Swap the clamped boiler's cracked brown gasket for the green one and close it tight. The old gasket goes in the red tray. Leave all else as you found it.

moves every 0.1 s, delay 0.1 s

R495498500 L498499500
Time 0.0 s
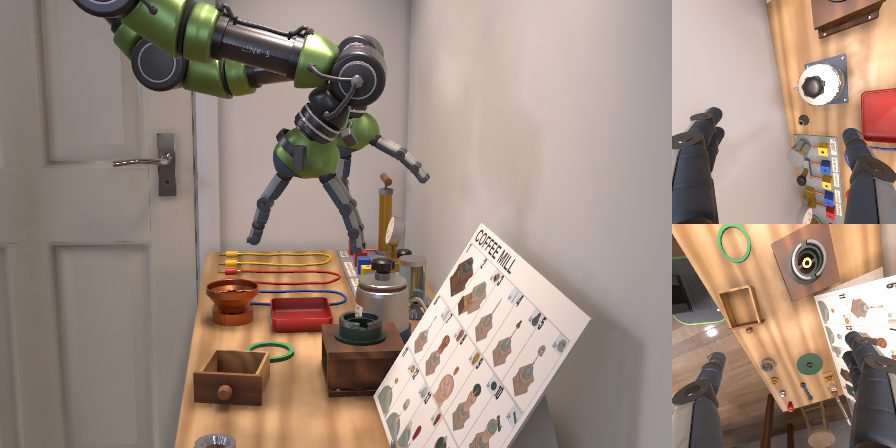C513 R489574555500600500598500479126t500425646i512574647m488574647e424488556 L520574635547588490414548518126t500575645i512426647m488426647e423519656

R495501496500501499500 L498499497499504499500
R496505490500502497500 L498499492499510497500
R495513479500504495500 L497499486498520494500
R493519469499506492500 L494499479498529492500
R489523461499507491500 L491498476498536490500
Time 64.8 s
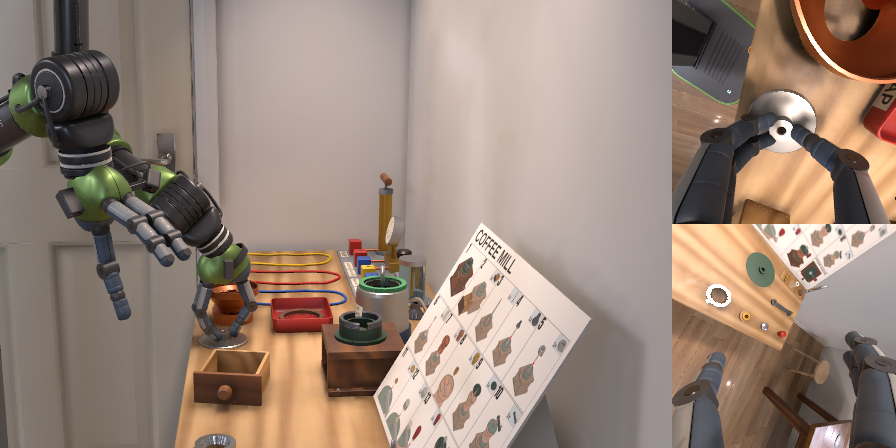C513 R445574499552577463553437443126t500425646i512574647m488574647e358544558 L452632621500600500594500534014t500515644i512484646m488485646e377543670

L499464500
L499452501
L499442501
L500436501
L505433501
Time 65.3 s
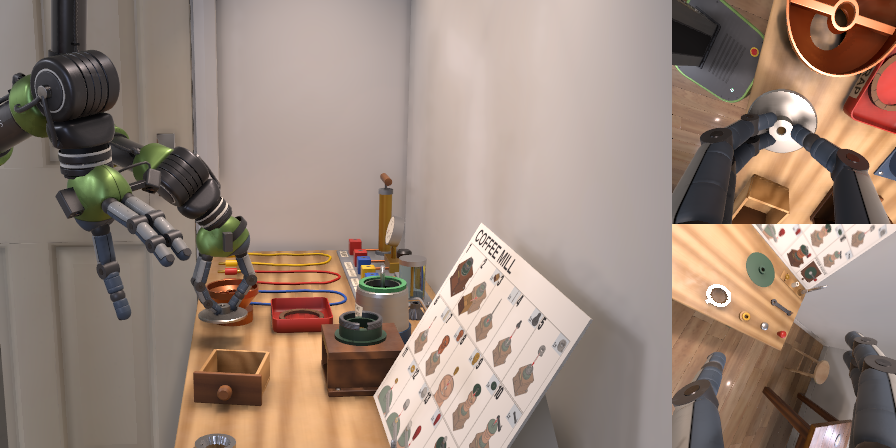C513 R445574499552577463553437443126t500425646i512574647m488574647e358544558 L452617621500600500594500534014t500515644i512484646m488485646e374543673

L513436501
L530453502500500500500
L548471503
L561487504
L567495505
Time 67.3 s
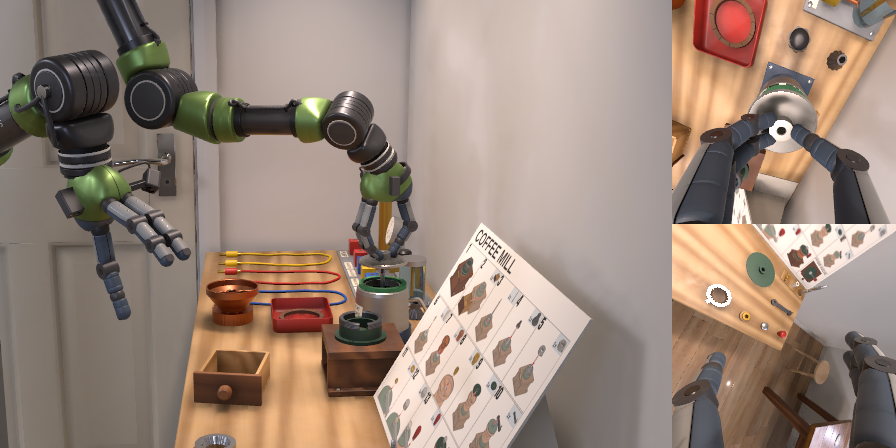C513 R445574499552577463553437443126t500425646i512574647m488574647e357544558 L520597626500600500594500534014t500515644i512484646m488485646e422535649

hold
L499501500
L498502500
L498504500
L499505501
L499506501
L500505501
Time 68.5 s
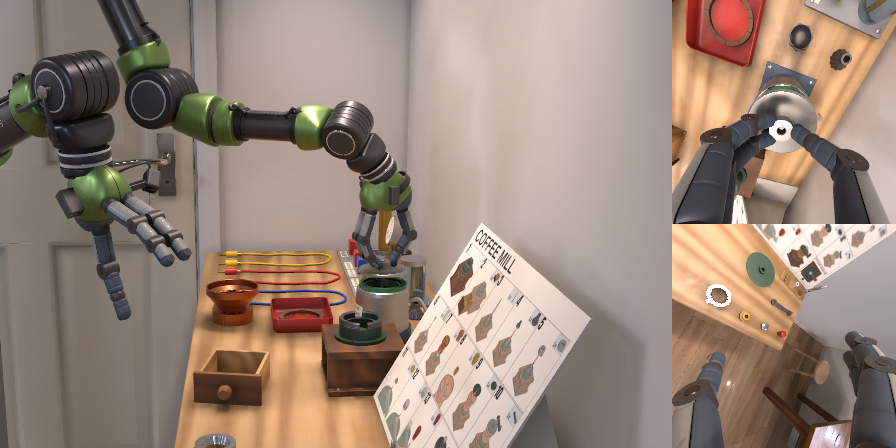C513 R445574499552577463553437443126t500425646i512574647m488574647e357544558 L520601626500600500594500534014t500515644i512484646m488485646e423535649

L499505501
L499505500
L499505500
L499505500
L499505501
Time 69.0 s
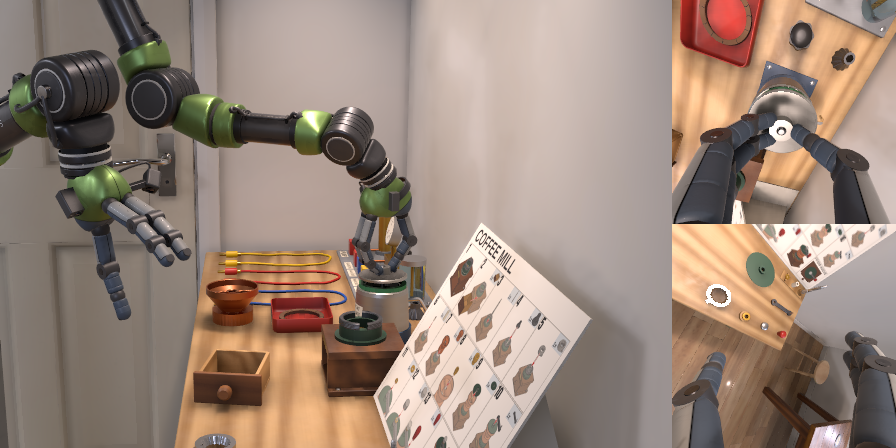C513 R445574499552577463553437443126t500425646i512574647m488574647e357544558 L520604626500600500594500534014t500515644i512484646m488485646e423535649

L499505501
L499504501
hold
hold
hold
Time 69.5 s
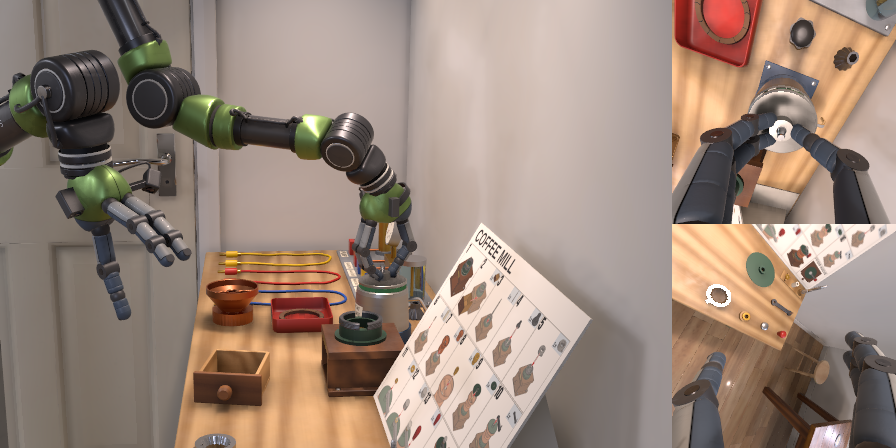C513 R445574499552577463553437443126t500425646i512574647m488574647e357544558 L520606626500600500594500534014t500515644i512484646m488485646e423535649

Lt500488495i500511496m500510496
Lt500499500i500501500m500501500
L499498500t500501500i500499500m500499500
L499496500t500502500i500497500m500497500
L499489500t500503500i500496500m500496500
L499481502t500508500i500492500m500491500
L497472510t500517500i500484500m500484500
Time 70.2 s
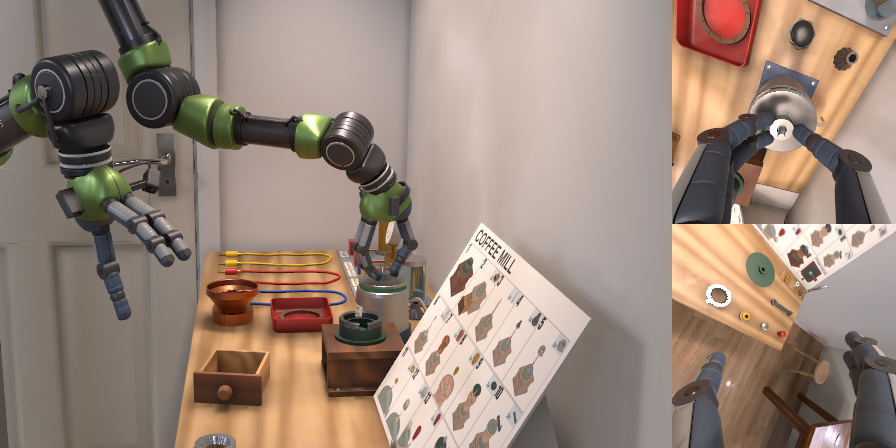C513 R445574499552577463553437443126t500425646i512574647m488574647e357544558 L520605626500600500594500534020t500518645i512481647m488482646e423535649

L494469521t500515500i500487500
L490476537
L486487550
L484497559500501500500
L484504560
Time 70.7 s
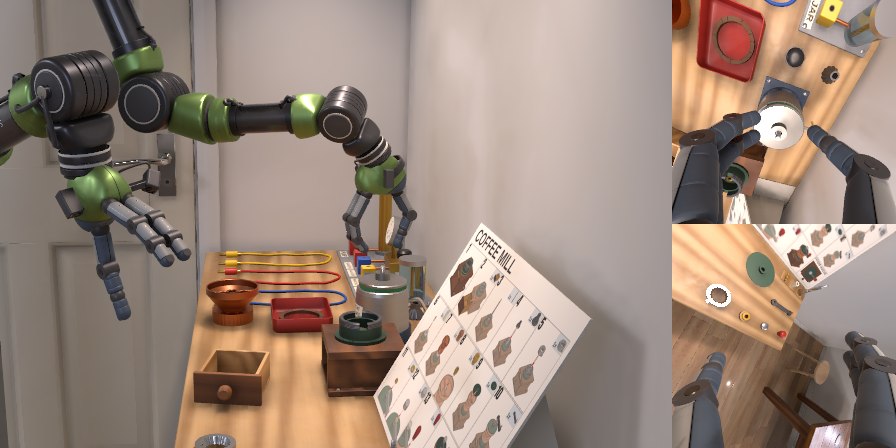C513 R445574499552577463553437443126t500425646i512574647m488574647e357544558 L518595636500600500594500534051t500535645i512467647m488466646e418538653

L487519550
L490536536
L494549520
L497553508
L499547502
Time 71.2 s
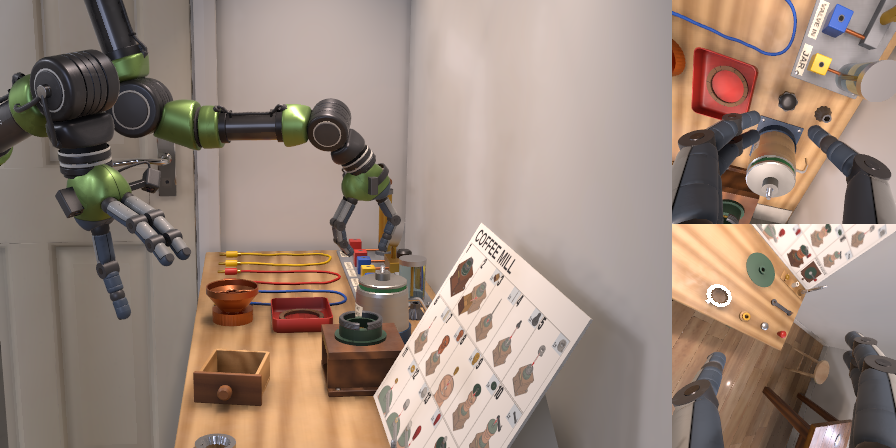C513 R445573499552577463553437443126t500425646i512574647m488574647e358544558 L513604655500600500594500533052t500535645i512466647m488466646e411540659

L499537500
L499522500
L498511500
hold
hold
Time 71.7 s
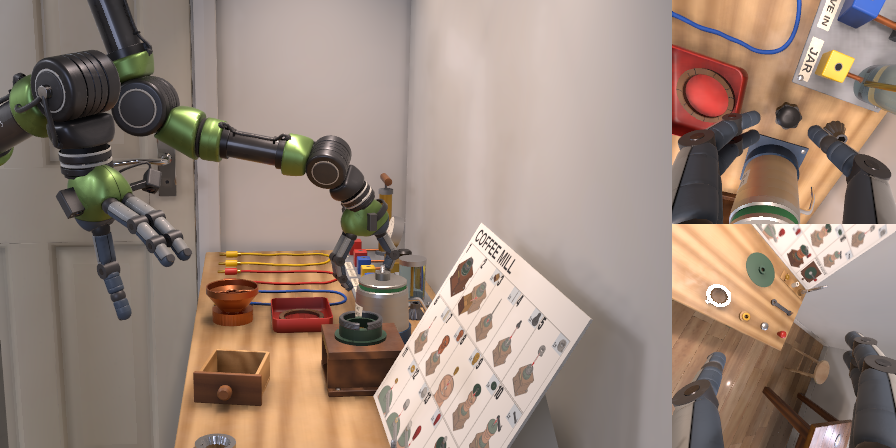C513 R445574499552577463553437443126t500425646i512574647m488574647e357544558 L513619655500600500594500533052t500535645i512466647m488466646e413540659

hold
hold
L504509499
L509520498
L509527498
L505528499
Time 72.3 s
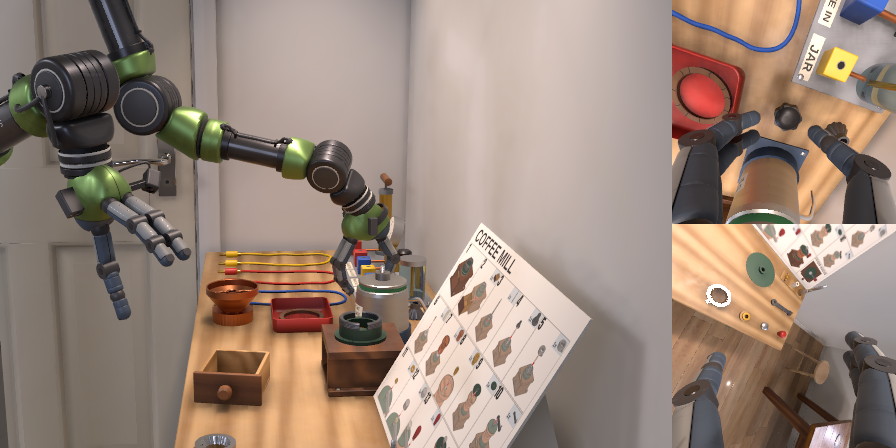C513 R445574499552577463553437443126t500425646i512574647m488574647e358544558 L514622655500600500594500533052t500535645i512466647m488466646e415539659

L501523499
L499518500
L498510500
L498505500500501500500
hold
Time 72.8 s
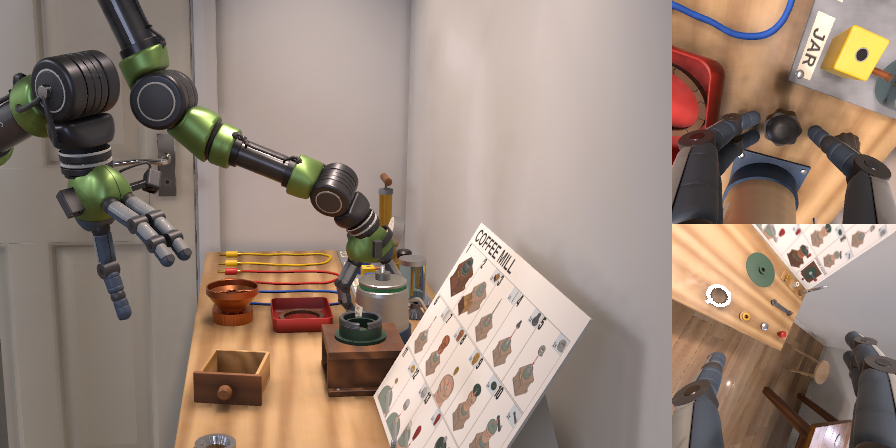C513 R445574499552577463553437443126t500425646i512574647m488574647e357544558 L515632655500600500594500533052t500535645i512466647m488466646e422536658

hold
hold
Lt500496500i500504500m500504500
Lt500495500i500505500m500505500
Li500505500
Lt500496500i500505500m500505500
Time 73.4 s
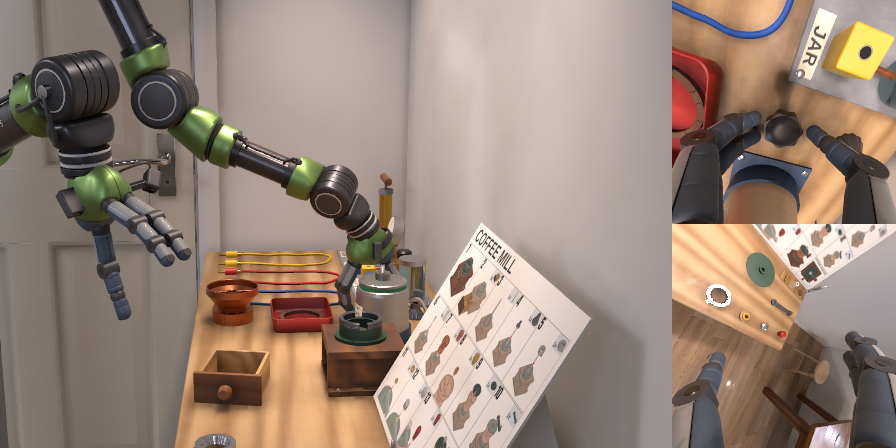C513 R445574499552577463553437443126t500425646i512574647m488574647e357544558 L515632654500600500595500532047t500533645i512469647m488468647e422536658

Lt500496500i500505500m500505500
Lt500496500i500505500m500505500
Lt500496500i500505500m500505500
Lt500501500i500501500m500505500
Lm500505500
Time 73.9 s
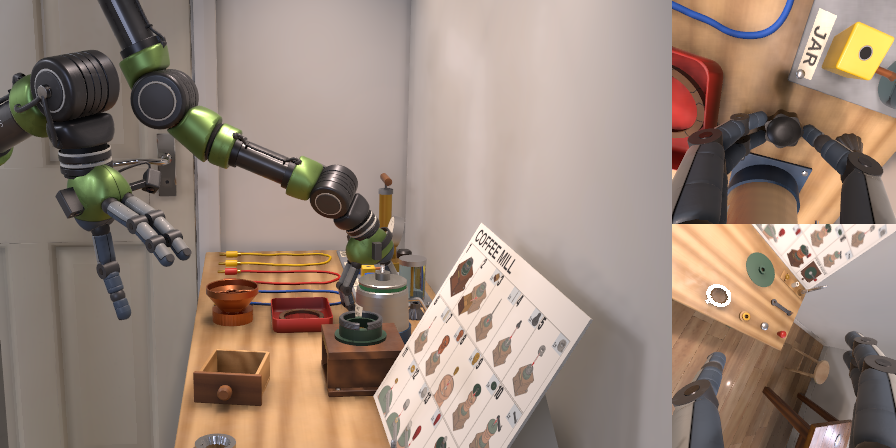C513 R445574499552577463553437443126t500425646i512574647m488574647e357544558 L515632654500600500595500532037t500528645i512474647m488475647e422536658

Lt500497499i500503499m500501499
Lt500490498i500507498m500504499
Lt500488497i500508498m500504498
Lt500491498i500507498
Lt500491498i500508498m500506498
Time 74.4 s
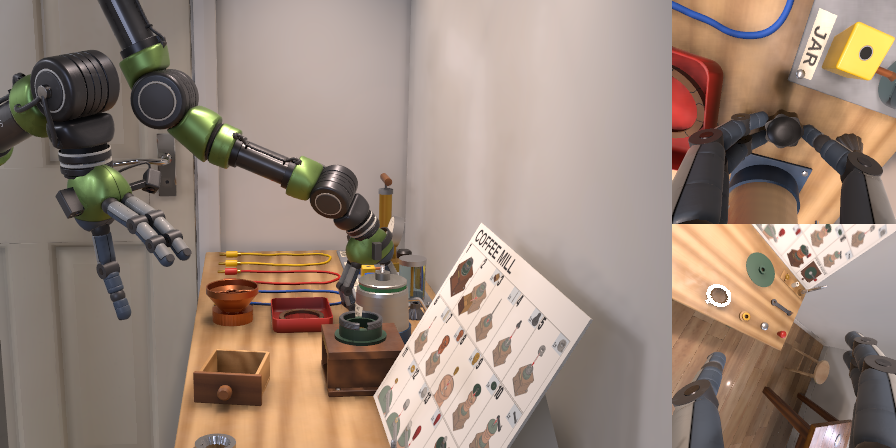C513 R445574499552577463553437443126t500425646i512574647m488574647e357544558 L515632654500600500595500532034t500527645i512475647m488476646e422536658

hold
hold
L499488501t500491498i500509498
L499477501500499500500m500507499
L499466501500495500500t500490498
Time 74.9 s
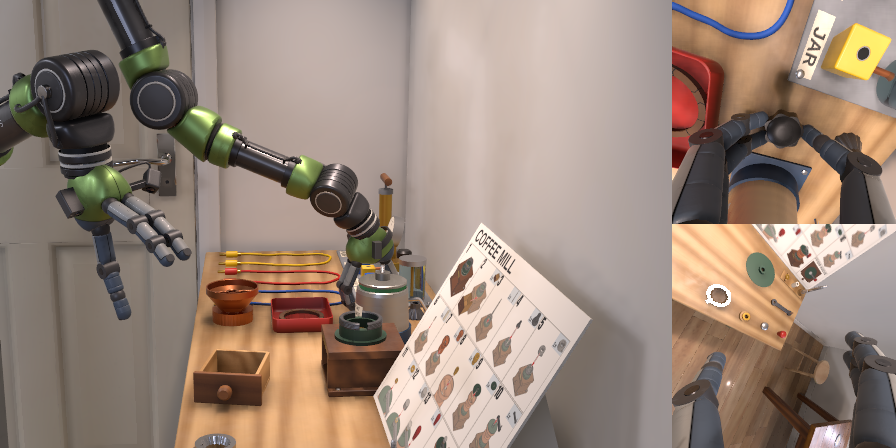C513 R445574499552577463553437443126t500425646i512574647m488574647e357544558 L515630655500600500595500532034t500527645i512475647m488476646e422536658

L499462500500490500500m500507498
L499464500500484500500i500510498
L499468500500480500500t500489497i500511497m500508497
L499472500500477500500m500509498
L500472500500477500500t500488496
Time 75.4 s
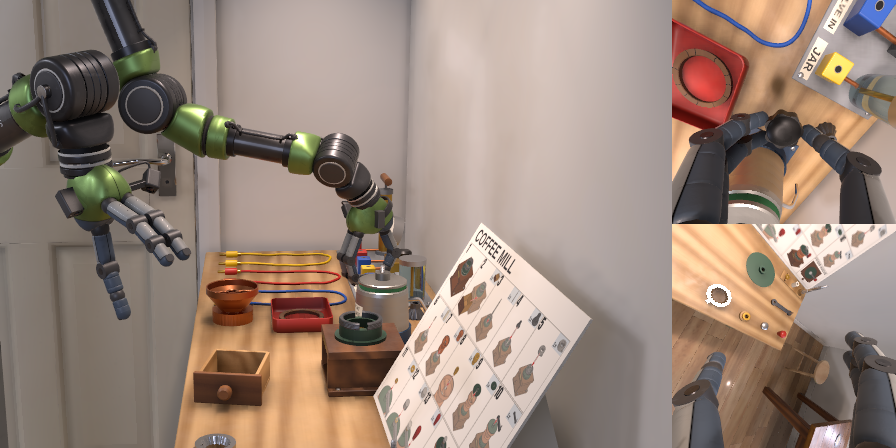C513 R445574499552577463553437443126t500425646i512574647m488574647e357544558 L515616655500600500587500549034t500526645i512475647m488477646e417538658

L500473500500476500500
L499473500500476500500i500511497
L499473499500476500500
L499473498500476500500
L500473497500476501500
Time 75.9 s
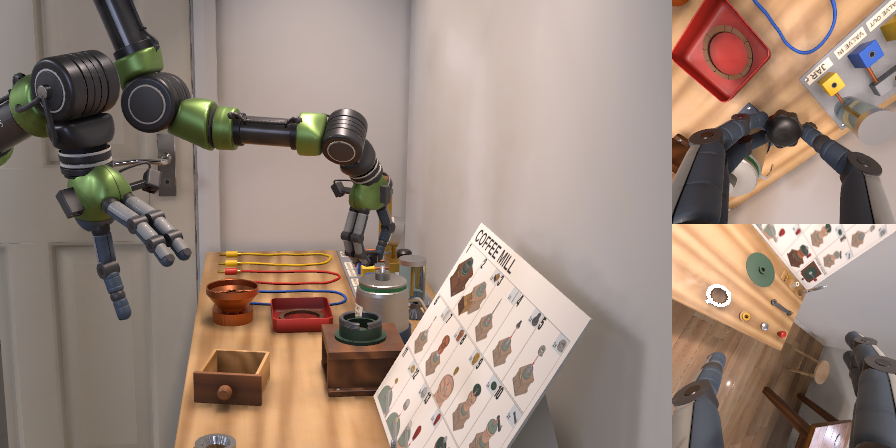C513 R445574499552577463553437443126t500425646i512574647m488574647e357544558 L515605654501600500565500576034t500526645i512475647m488477647e418538657

L500474495500476501500
L501475492500476501500
L501477487500477500500
L502483483501477500500
L502490478500476500500
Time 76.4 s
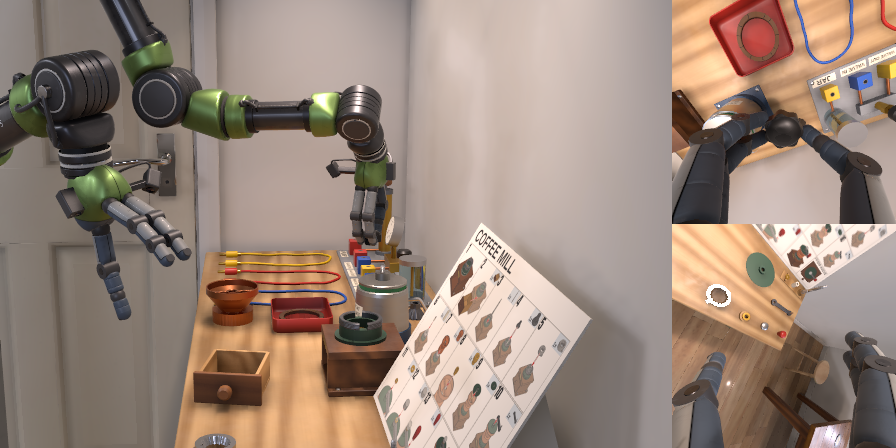C513 R445574499552577463553437443126t500425646i512574647m488574647e357544558 L516595651500600500535500594034t500526645i512475647m488477647e424535654

L502495476500476501500
L503498474500476501500
L503499474500476500500
L503499474500476500500
L503499475500476500500
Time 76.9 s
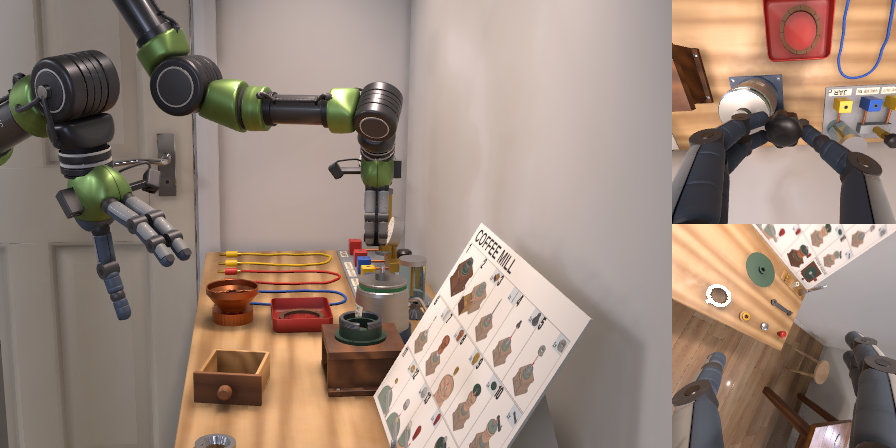C513 R445574499552577463553437443126t500425646i512574647m488574647e357544558 L517594641500600500501500600034t500526645i512475647m488477647e434529648

L502499474500477500500
L502500473500480500500
L502502473499484500500
L502507477499490500500
L501511484
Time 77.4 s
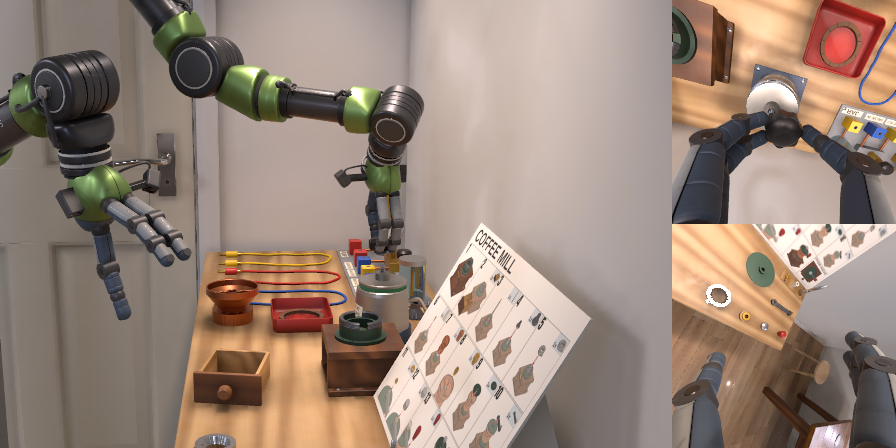C513 R445574499552577463553437443126t500425646i512574647m488574647e357544558 L519594629500600500471500596034t500526645i512475647m488477647e443521642

L500509492
hold
L499501500500500500500
hold
hold
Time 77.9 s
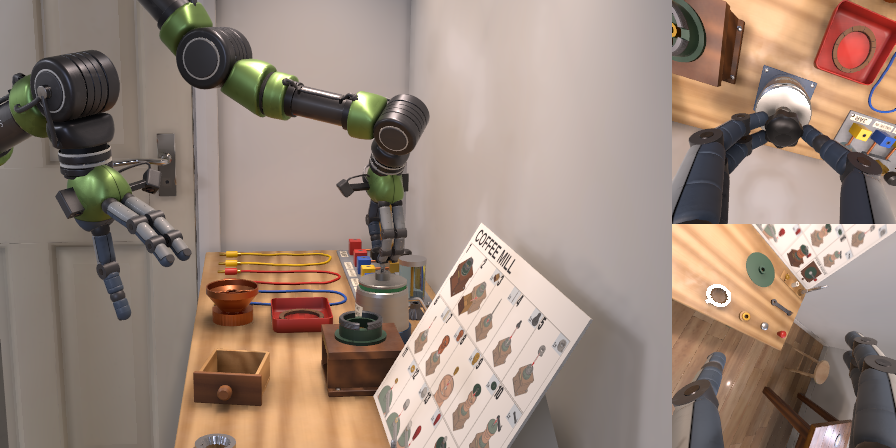C513 R445574499552577463553437443126t500425646i512574647m488574647e357544558 L519597626500600500469500595034t500526645i512475647m488477647e447517639

hold
L499500501
L500501501
L500503501
L500503501
L499504501
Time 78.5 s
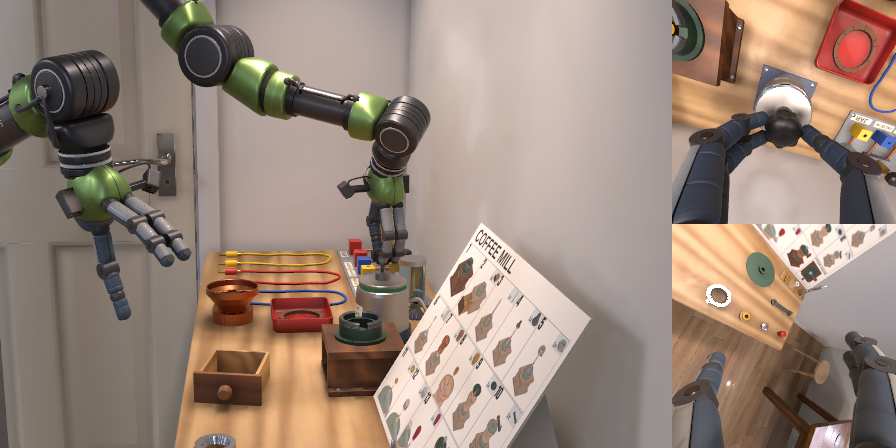C513 R445574499552577463553437443126t500425646i512574647m488574647e357544558 L520598626500600500469500595034t500526645i512475647m488477647e448516639

L499504501
L498505501
L499505501
hold
L499501501
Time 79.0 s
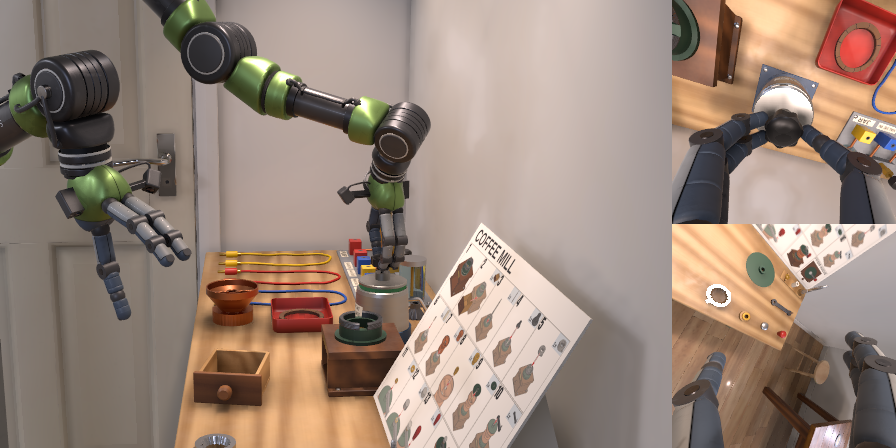C513 R445574499552577463553437443126t500425646i512574647m488574647e357544558 L520600626500600500469500595034t500526645i512475647m488477647e449515638

hold
hold
L499500500500522500500
L500500500500544500500
L500500499500562500500
L499500500500568500500
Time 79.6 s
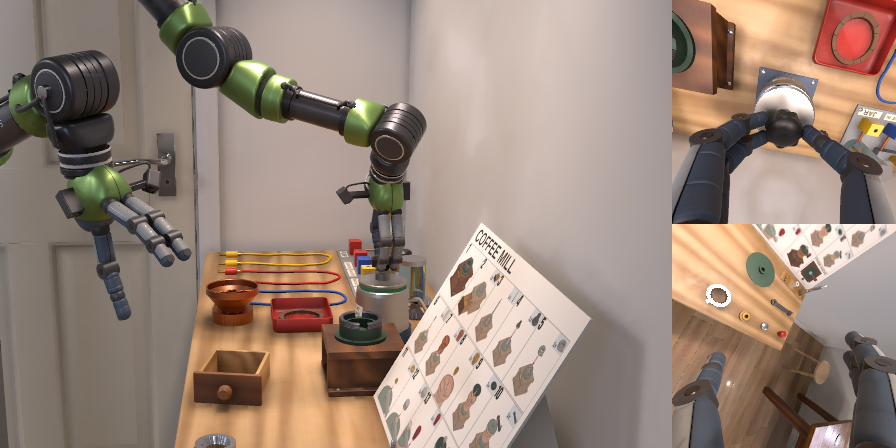C513 R445574499552577463553437443126t500425646i512574647m488574647e357544558 L520601626500600499487501599033t500527645i512475646m488477646e445519639

L499500499501569499500
L499500499501570499500
L499500499500570499500
L499500499500570499500
L499500499499568499500
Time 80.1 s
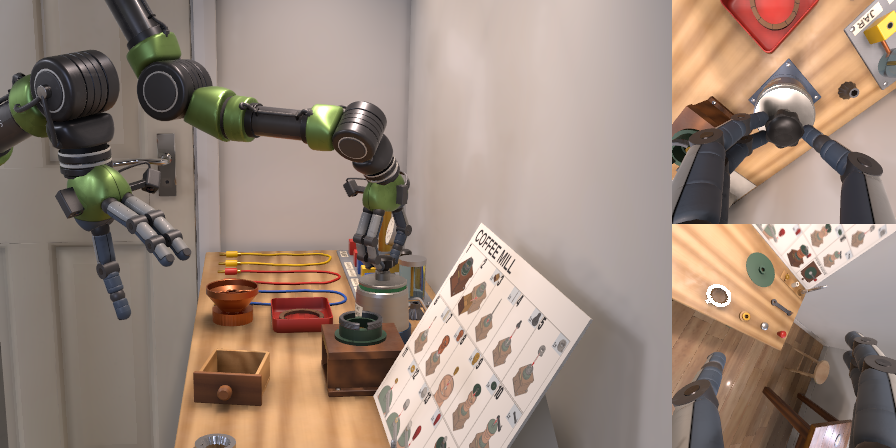C513 R445574499552577463553437443126t500425646i512574647m488574647e358544558 L520601626499600500575501566033t500527645i512475646m488477646e428532646

L499500499499564498500
L499500499499547498500
L500500499500527498500
hold
L500500499
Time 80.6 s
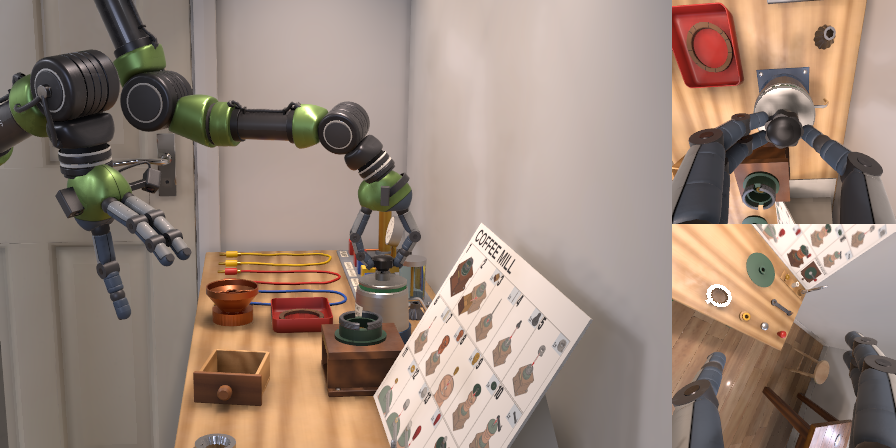C513 R445573499552577463553437443126t500425646i512574647m488574647e358544558 L520601626500600500600500493033t500526645i512475646m488477646e420537652

hold
hold
L499499500500500500500
Lt500489498m500509497
hold
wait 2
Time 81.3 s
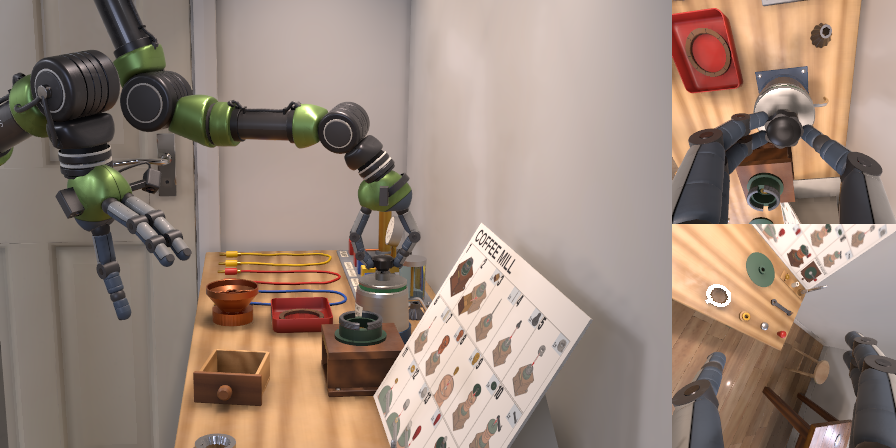C513 R445574499552577463553437443126t500425646i512574647m488574647e358544558 L520601626500600501600500490034t500526645i512475646m488477646e420537652

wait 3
Lt500491498i500509498m500507498
Lt500497499i500504499m500503499
Lt500501500i500499500m500499500
Lt500502500i500498500m500498500
Lt500503500i500497500m500497500
Lt500504500i500496500m500496500
Lt500511500i500489500m500488500
L499499501t500518500i500482500m500480500
Lt500524500i500476500m500474500
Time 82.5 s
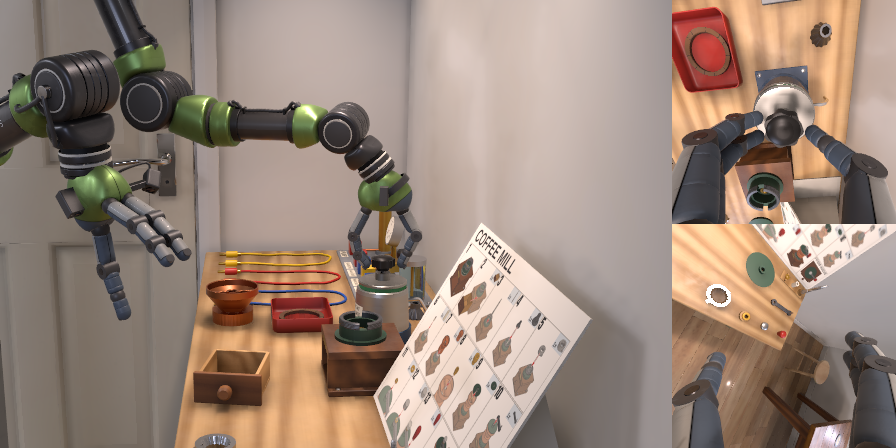C513 R445574499552577463553437443126t500425646i512574647m488574647e357544558 L520601625500600501599500490050t500535645i512467647m488469647e420537652

Lt500521500i500478500m500477500
hold
hold
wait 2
L498500501500499500500
L493502501499494500500
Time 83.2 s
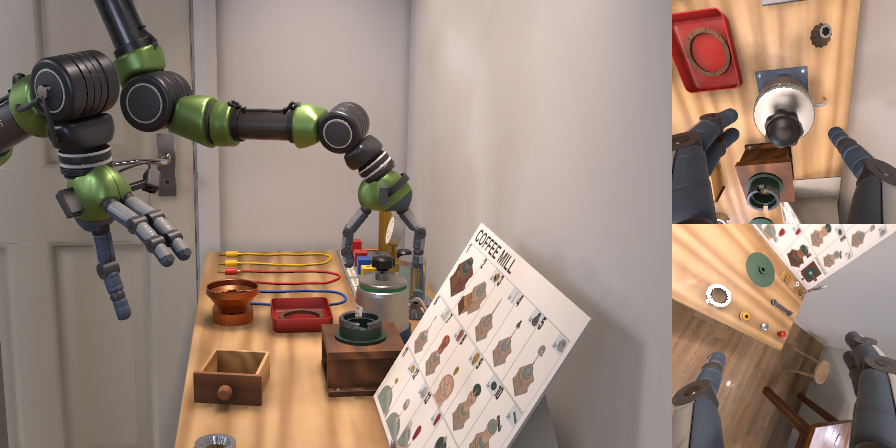C513 R445574499552577463553437443126t500425646i512574647m488574647e357544558 L520601626500600501600500490099t500559645i512442647m488443647e420537652

L486504502499488499500
L479504501499488499500
L475502500
L476500493
L479499486
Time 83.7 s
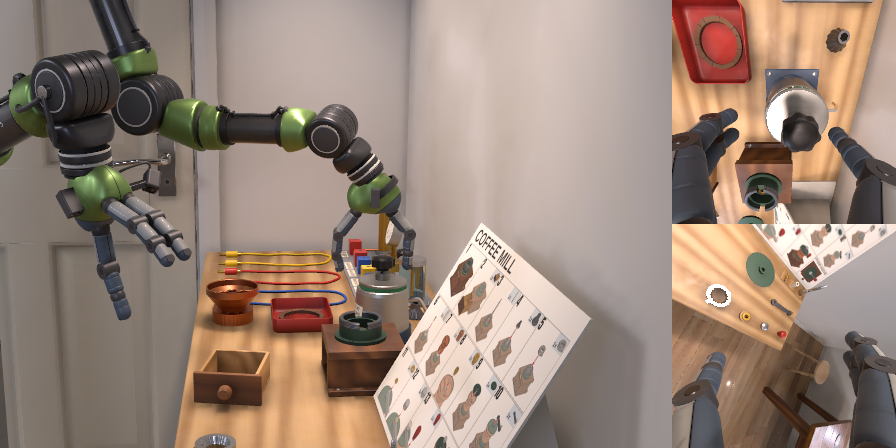C513 R445574499552577463553437443126t500425646i512574647m488574647e357544558 L514602626500600500600500502100t500559645i512442647m488443647e414539653

L480500482
L477500485
L473500494t500495501
L471500503t500493502
L474500515t500491502
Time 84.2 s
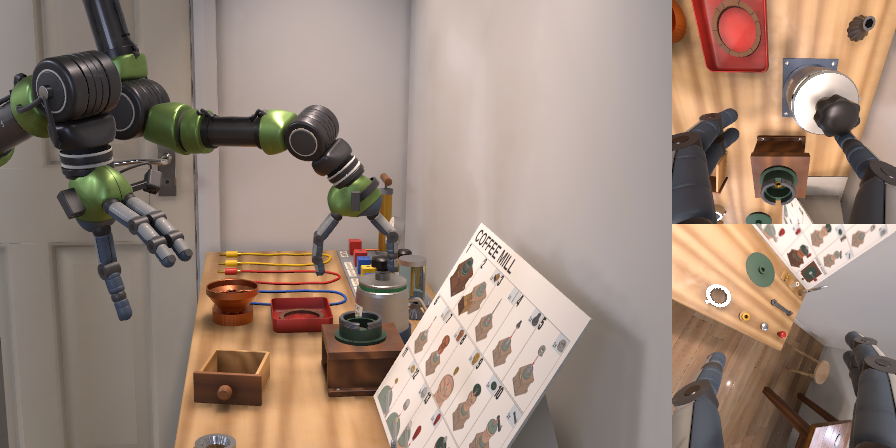C513 R445574499552577463553437443126t500425646i512574647m488574647e357544558 L506602619501600499600499502106t500565644i512442647m488443647e408541653

L481500524t500491502
L492501531t500494501
L503502532
L514503525t500501500
L521502517t500504499
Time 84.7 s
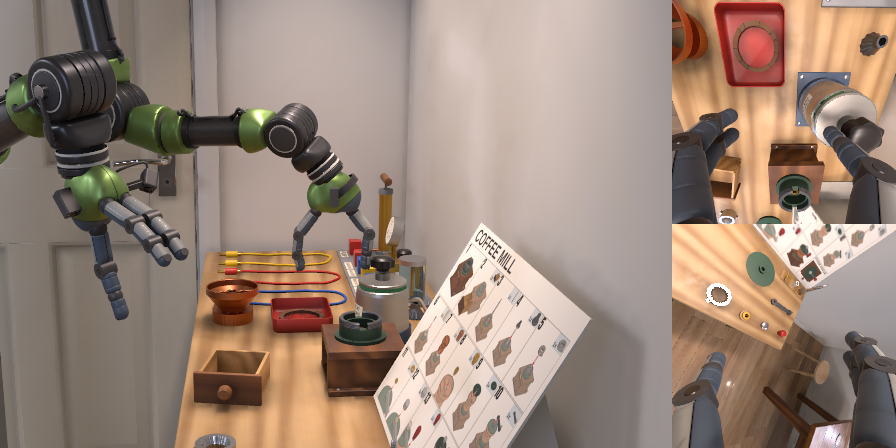C513 R444573499552577463553437443126t500425646i512574647m488574647e357544558 L499602627501600499600499501093t500552647i512442647m488442647e400542657

L525500507t500507499
L527500497t500510499
L524499486t500513498
L519499477t500514498
L509499470t500511498
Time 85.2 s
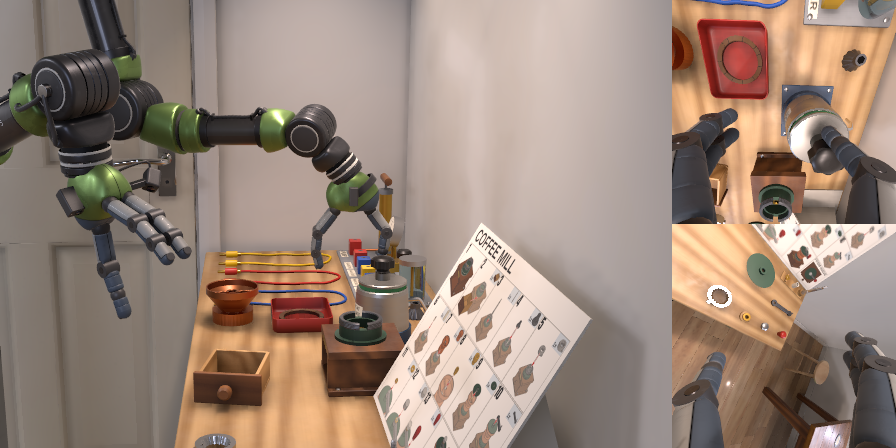C513 R445573500552577463553437443126t500425646i512574647m488574647e358544558 L508603632501600500600499504096t500555646i512442647m488442647e407541656

L497498470
L486498476t500500499
L478499485t500496501
L475500495t500495501
L474500504t500492502
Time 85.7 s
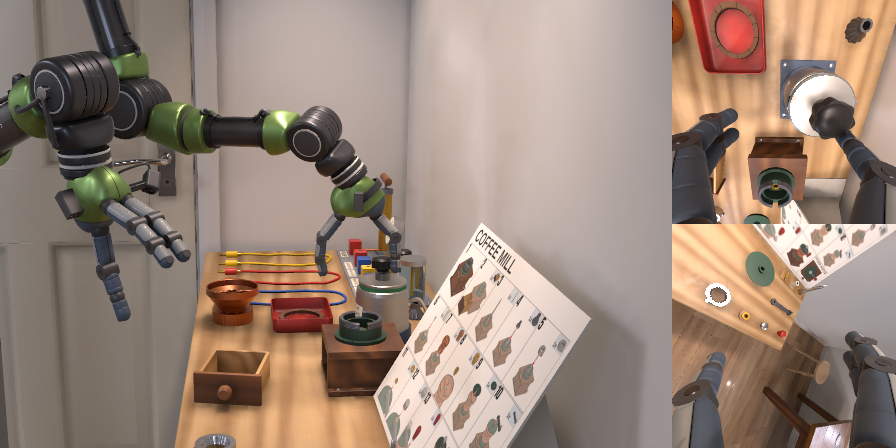C513 R445574499552577463553437443126t500425646i512574647m488574647e357544558 L507602620501600500600499502107t500566644i512442647m488442647e409540653

L477501515t500491502
L482501524501499501500t500490502
L492502530t500493502
L502502533
L514500526t500501500
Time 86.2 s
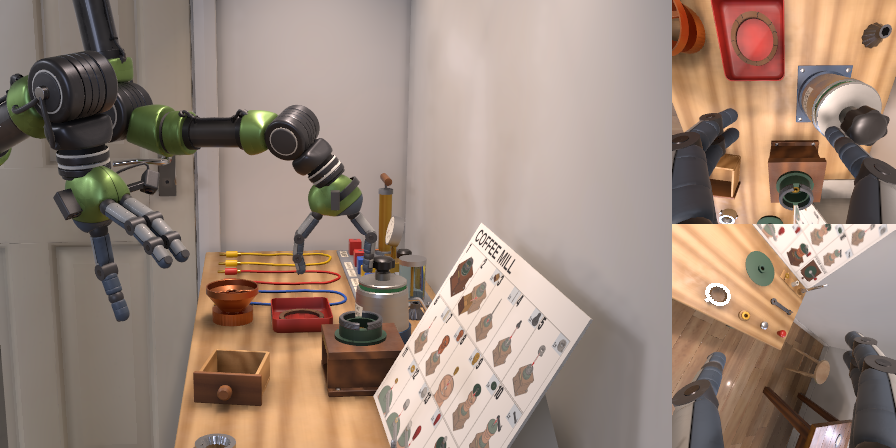C513 R444574498552577464553437443126t500425646i512574647m488574647e357544558 L499602624500600500600500500095t500554646i512442647m488442647e401542656

L521501519t500505499
L526500508t500507499
L528500497t500510498
L525499486t500512498
L520499478t500513498
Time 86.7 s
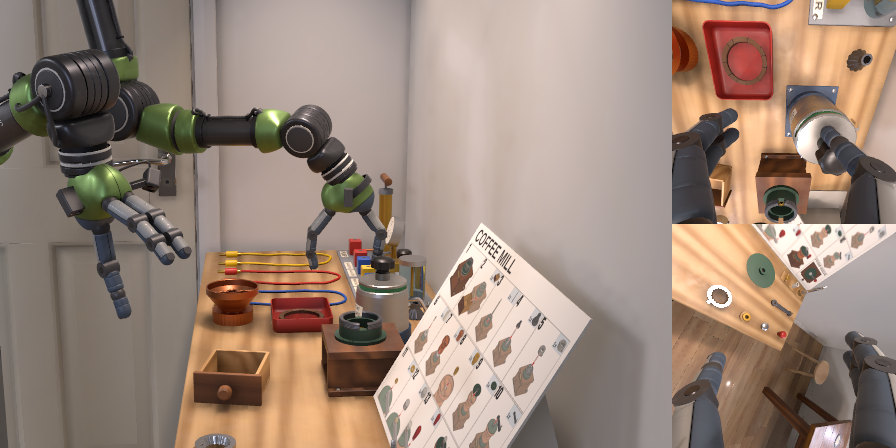C513 R445573500552577463553437443126t500425646i512574647m488574647e358544558 L505603632500600500600500503092t500551647i512442647m488442647e405541656

L512498477t500509498
hold
Lt500500499
Lt500496501
Lt500495501
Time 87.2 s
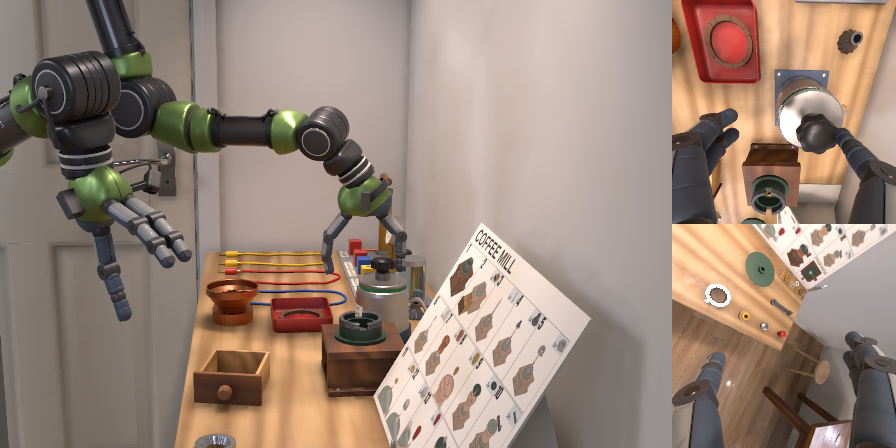C513 R445574499552577463553437443126t500425646i512574647m488574647e357544558 L511603625500600500600500502105t500564644i512442647m488442647e412540653

hold
L498501498t500495502
L494500490t500494502
L487500485
L480500484t500493501
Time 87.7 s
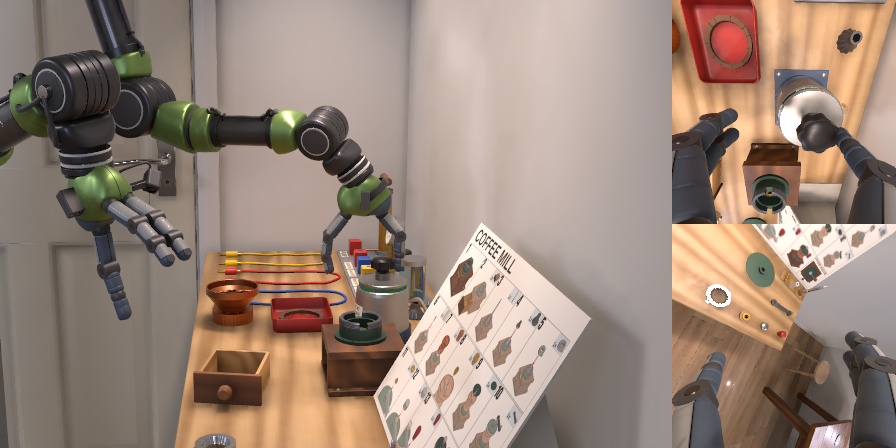C513 R445574499552577463553437443126t500425646i512574647m488574647e358544558 L511603625500600500600500502103t500562645i512442647m488442647e412540653

L475501490
L472501499t500490502
L473500510t500489502
L477501521t500488502
L486501528
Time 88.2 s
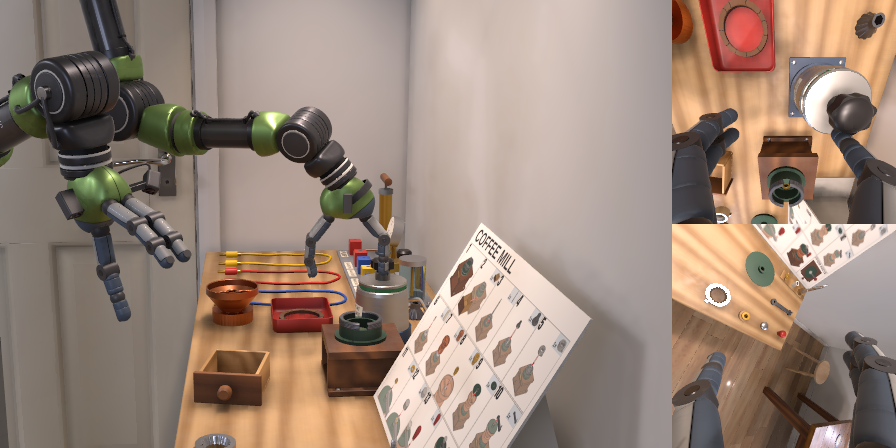C513 R445574498552577464553437443126t500425646i512574647m488574647e357544558 L503603619500600500600500500100t500559646i512442647m488442647e405541654

L497501530t500498500
L508501526t500502500
L516500520t500506499
L521500512t500508499
L524499503t500510498
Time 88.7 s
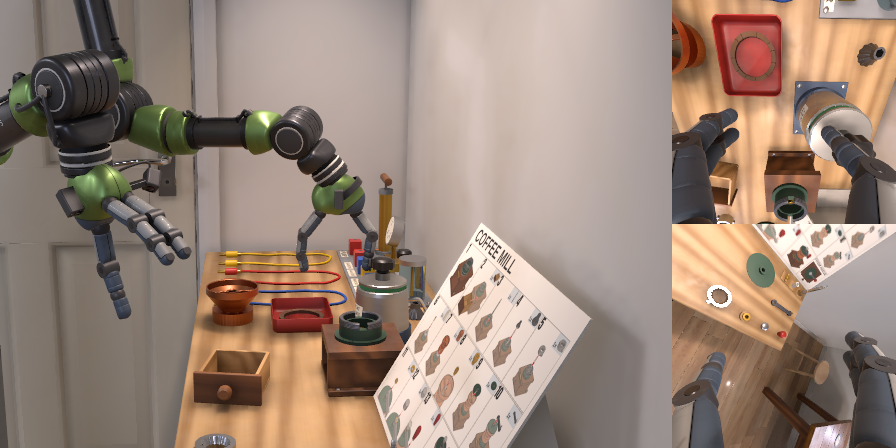C513 R445573500552577463553437443126t500425646i512574647m488574647e358544558 L501603631500600500600500502092t500551647i512442647m488442647e401542657

L525499493t500511498
L522498483t500511498
L515498475t500510498
L504498472
L493498474
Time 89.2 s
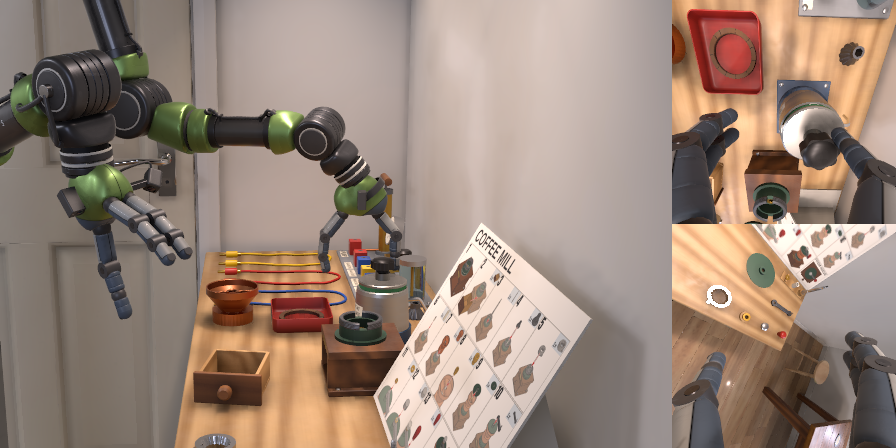C513 R445573500552577463553437443126t500425646i512574647m488574647e358544558 L510604629500600500600500503104t500563645i512442647m488442647e411540654

L484499479t500497501
L478499487t500495501
L475500496t500493502
L474501506t500491502
L476501516t500489502
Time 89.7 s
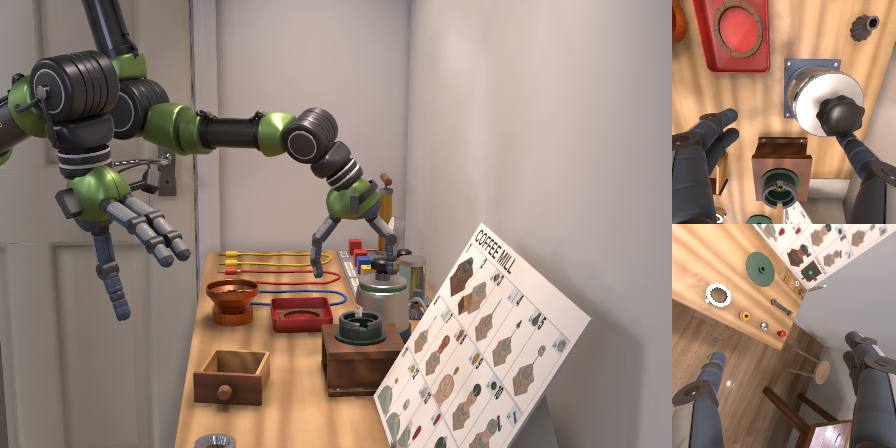C513 R445574499552577463553437443126t500425646i512574647m488574647e357544558 L506603620500600500600500502108t500567644i512442647m488442647e408541653

L481501525t500489502
L491501532t500492502
L502502533t500498501
L514501526t500501500
L520501516t500504499
